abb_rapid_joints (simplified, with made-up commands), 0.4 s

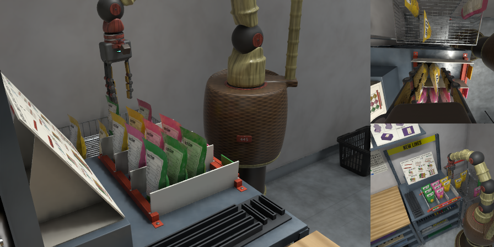R joints 48 11 27 87 1 55 87, 422 -421 222, 0 1 -100, -71 71 1, 46. Torso joints 259. Base. Camera 1493 -22 600, -90 -15 -40, -15 99 -3
MoveAbsJ [47.5,10.8,27.5,87.4,0.9,54.6,86.9], v10, fine, tool0;
g_MoveTo 46.2;
Set_torso [259.0];
Set_base [0.0,0.0,0.0];

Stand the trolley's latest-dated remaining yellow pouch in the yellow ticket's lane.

MoveAbsJ [58.2,18.8,25.0,78.7,0.2,57.7,76.2], v400, fine, tool0;
Set_base [-0.1,-0.1,0.0];
